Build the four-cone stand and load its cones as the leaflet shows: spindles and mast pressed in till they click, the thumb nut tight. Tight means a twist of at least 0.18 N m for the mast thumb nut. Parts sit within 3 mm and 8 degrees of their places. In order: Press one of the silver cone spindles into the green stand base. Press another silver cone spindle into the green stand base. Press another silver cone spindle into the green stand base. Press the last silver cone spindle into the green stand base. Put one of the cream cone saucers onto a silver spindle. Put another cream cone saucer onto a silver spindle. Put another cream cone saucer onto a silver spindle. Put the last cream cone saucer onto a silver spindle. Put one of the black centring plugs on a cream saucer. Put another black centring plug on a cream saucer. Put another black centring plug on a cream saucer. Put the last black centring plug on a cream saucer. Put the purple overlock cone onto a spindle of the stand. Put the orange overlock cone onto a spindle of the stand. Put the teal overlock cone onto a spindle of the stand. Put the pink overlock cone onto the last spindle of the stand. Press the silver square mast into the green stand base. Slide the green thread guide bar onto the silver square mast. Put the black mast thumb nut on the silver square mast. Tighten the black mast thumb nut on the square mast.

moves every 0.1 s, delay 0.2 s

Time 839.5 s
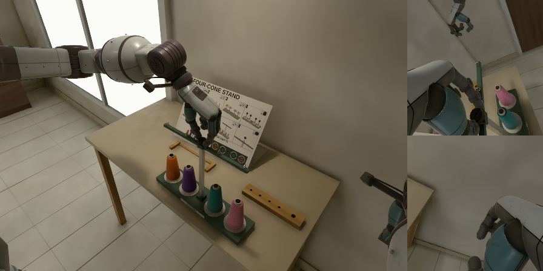C538 R613634334500600500580500561020t524530633i525587635m509554593e528564224 L498620400500600500409500541003t510458653i536424655m509445587e382590473

Lt495502500i505499499
Lt497503500i503497499
L500501500t503507500i496494500
Lt512509500i489491500
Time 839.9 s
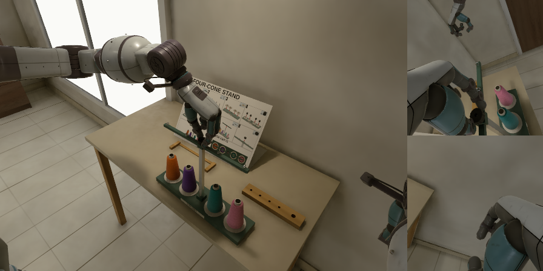C538 R613634334500600500580500561020t524530633i525587635m509554593e528564224 L498620400500600500409500541000t504456653i540426655m509445587e382589473

Lt516508500i484492500
L500500500t513504500i487497500
Lt508498499i493503499
Lt504491498i499510498
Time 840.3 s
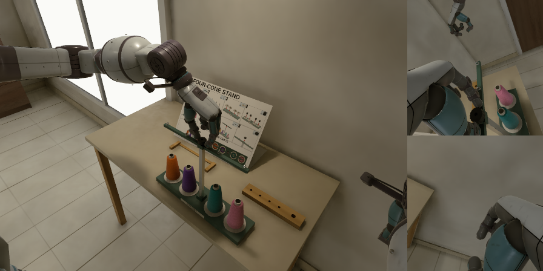C538 R613634334500600500580500561020t524530633i525587635m509554593e528564224 L498620400500600500409500541013t515464653i530417654m509445587e382590473

Lt502488498i501512498
Lt499489498i502511498
Lt498490498
Lt497489498i504511498
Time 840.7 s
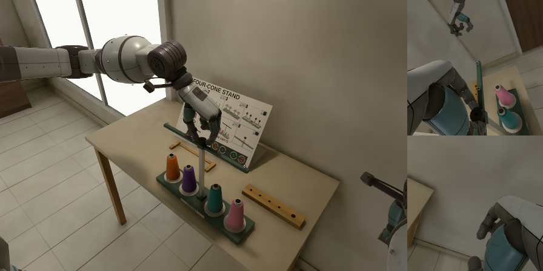C538 R613634334500600500580500561020t524530633i525587635m509554593e528564224 L498620401500600500409500541010t522463652i524420654m509445587e382590473

Lt496488498i505511498
Lt496487497i506512497
Lt496486498i505513497
Lt497486498i504513497
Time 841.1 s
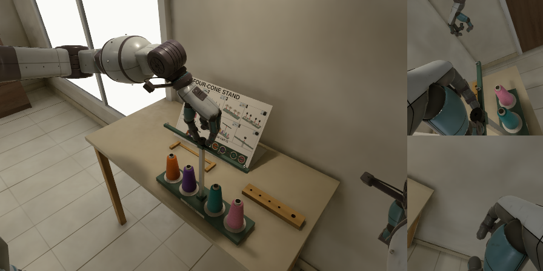C538 R613634334500600500580500561020t524530633i525587635m509554593e528564224 L498620400500600500409500541009t517462653i527421655m509445587e382590473

Lt498486498i502514497
Lt501487498
Lt497498500i503503500
Lt495501500i504500499
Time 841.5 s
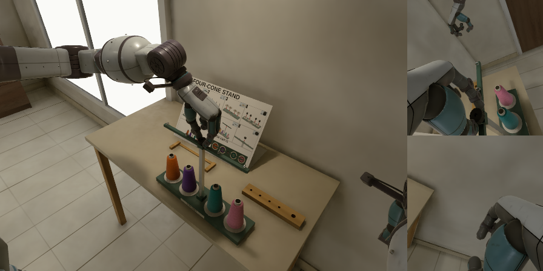C538 R613634333500600500580500561020t524530633i525587635m509554593e528564224 L498620400500600500409500541002t508457653i536425655m509445587e382590473

Lt496502500i504498499
Lt501505500i499495500
Lt509508500i492492500
Lt515509500i485492500
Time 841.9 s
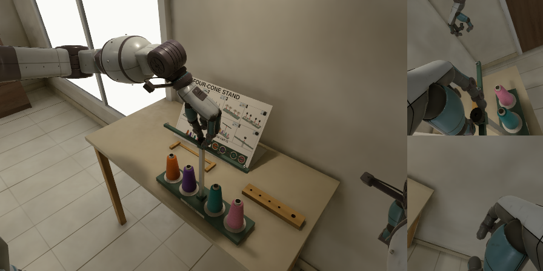C538 R613634334500600500580500561020t524530633i525587635m509554593e528564224 L498620400500600500409500541001t503456653i541426654m509445587e382590473

Lt515507500i485494500
Lt510501500i491500500
Lt505493499i497507499
Lt502488498i500512498
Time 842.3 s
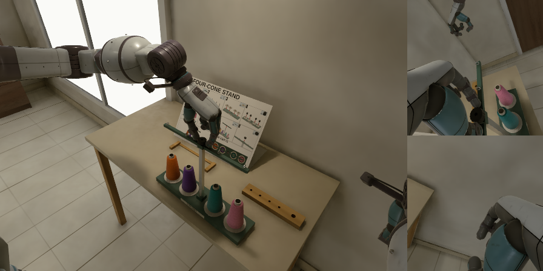C538 R613634334500600500580500561020t524530633i525587635m509554593e528564224 L498620400500600500409500541015t518465653i527416654m509445587e382590473

Lt499489498i501512498
Li502511498
Lt498489497i504511497
Lt497489497i505511497
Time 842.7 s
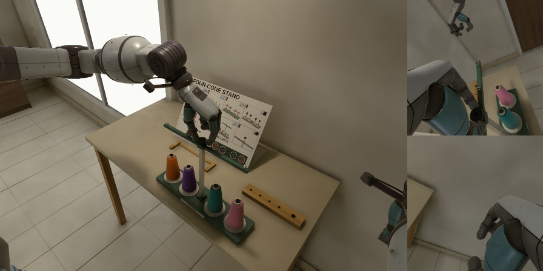C538 R613634334500600500580500561020t524530633i525587635m509554593e528564224 L498620400500600500409500541010t521463653i523420654m509445587e382590473

Lt495487497i505512497
Lt496486498i505512497
Lt497486498i505513497
Lt498486498i503514497
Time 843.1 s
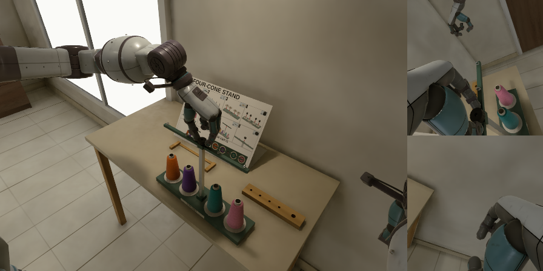C538 R613634334500600500580500561020t524530633i525587635m509554593e528564224 L498620400500600500409500541009t516462653i529421655m509445587e382590473

Lt499486498i501513497
Lt496497500i503504500
Lt496499500i504501500
Lt495501500i504499500
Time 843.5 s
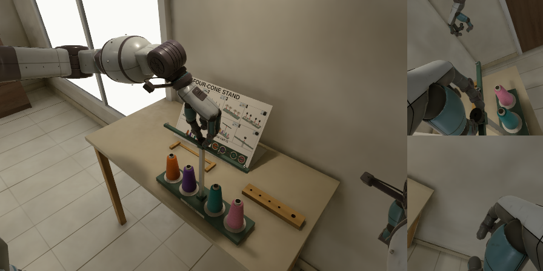C538 R613634334500600500580500561020t524530633i525587635m509554593e528564224 L498620400500600500409500541001t508456653i537425655m509445587e382590473

Lt499504500i501497499
Lt505508500i494493499
Lt513509500i487491500
Lt516508500i484493500
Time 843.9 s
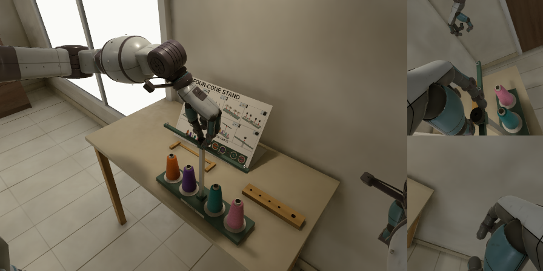C538 R613634334500600500580500561020t524530633i525587635m509554593e528564224 L498620400500600500409500541002t503457653i541425655m509445587e382590473

Lt513503500i489498500
Lt507496499i495505499
Lt503490498i499510498
Lt502488498i501512498
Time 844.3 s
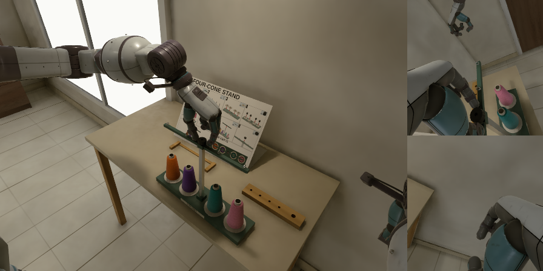C538 R613634334500600500580500561020t524530633i525587635m509554593e528564224 L498620400500600500409500541015t521466653i524417654m509445587e382590473

Lt499489498
Lt498489498i503511498
Lt496489497i504511497
Lt496488497i506511497
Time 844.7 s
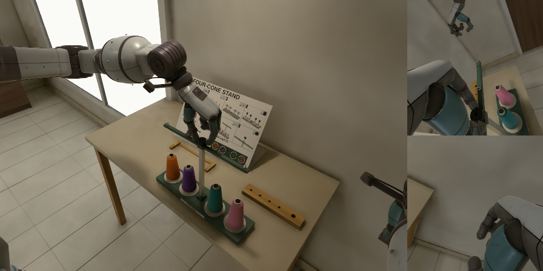C538 R613634334500600500580500561020t524530633i525587635m509554593e528564224 L498620400500600500409500541010t521463653i524420654m509445587e382590473

Lt496487498i506512497
Lt496486498i505513497
Lt497486498i504513497
Lt499486498i502514497
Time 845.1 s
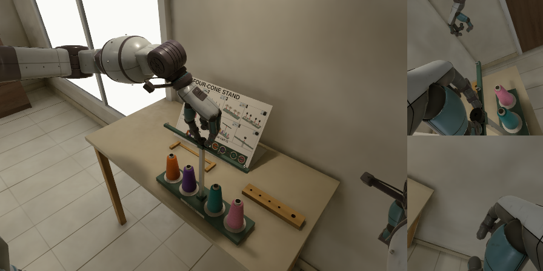C538 R613634334500600500580500561020t524530633i525587635m509554593e528564224 L498620400500600500409500541007t514460653i532422654m509445587e382590473

Lt500487498i500513497
Lt496498500i503502500
Lt494501500i504499500
Lt496503500i503498500
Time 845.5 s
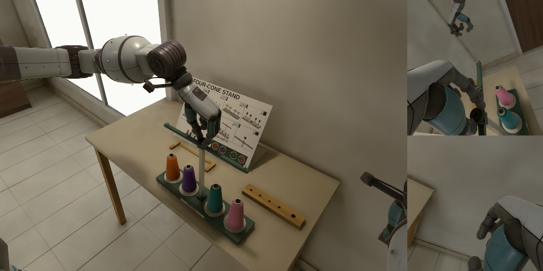C538 R613634334500600500580500561020t524530633i525587635m509554593e528564224 L498620400500600500409500541000t507455653i538426655m509445587e382590473

L500501500t502506500i497495500
Lt511509500i490492500
Lt516509500i485492500
Lt515505500i487496500
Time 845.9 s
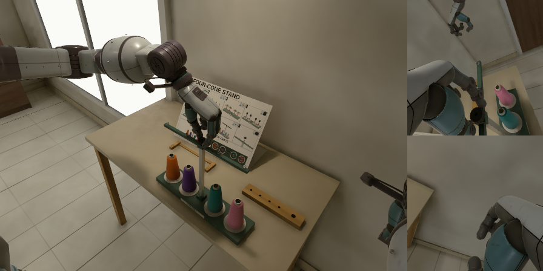C538 R613634334500600500580500561020t524530633i525587635m509554593e528564224 L498620400500600500409500541006t505459653i539422655m509445587e382590473

Lt509499499i492501499
Lt504492498i497508498
Lt501488498i500512498
Lt499489498i502511498
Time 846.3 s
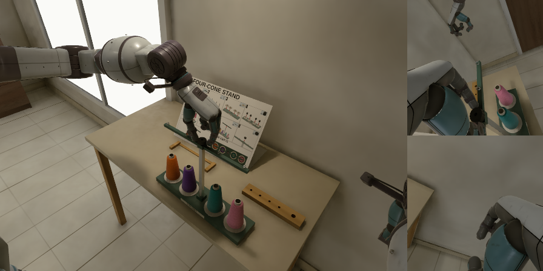C538 R613634334500600500580500561020t524530633i525587635m509554593e528564224 L498620400500600500409500541013t522465652i524418654m509445587e382590473

Lt498489498
Lt498489498i504511498
Lt496488497i505511497
Lt496487498i506512497
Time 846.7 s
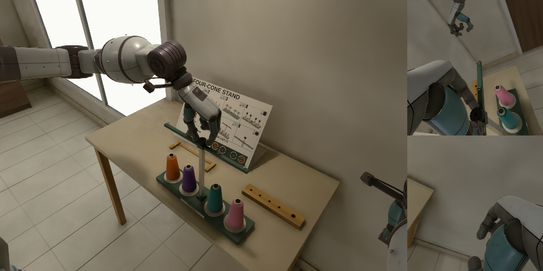C538 R613634334500600500580500561020t524530633i525587635m509554593e528564224 L498620400500600500409500541010t520462653i525420655m509445587e382590473

Lt495486498i505513497
Lt496485498i505514497
Lt496485498i503514497
Lt498485498i501514497
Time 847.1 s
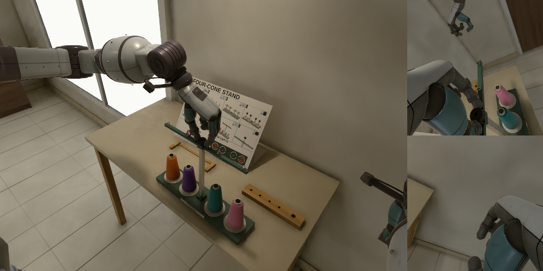C538 R613634334500600500580500561020t524530633i525587635m509554593e528564224 L498620400500600500409500541007t514460653i532422655m509445587e382590473

Lt500489498i499511497
Lt497494498i501506498
Lt493498499i503502499
Lt493500499i504500499
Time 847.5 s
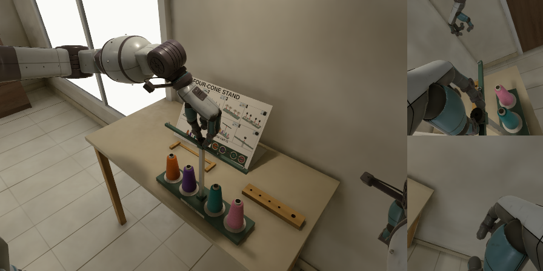C538 R613634334500600500580500561020t524530633i525587635m509554593e528564224 L498620400500600500409500540002t510457654i538425655m509445587e382590473

Lt500505500i499496500
Lt509509500i492492500
Lt515509500i485491500
Lt515507500i485494500
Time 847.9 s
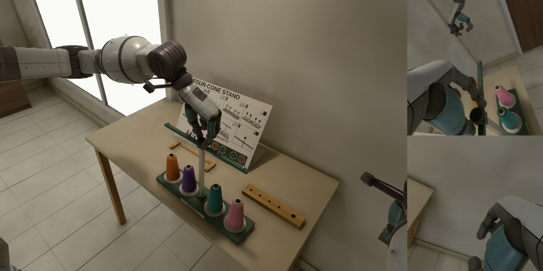C538 R613634334500600500580500561020t524530633i525587635m509554593e528564224 L498620400500600500409500541007t507460653i538422654m509445587e382590473

Lt499499500i501501500m500500501
Lt502502500i496500500m500501505
Lt503502500m500501505
Lt506495500
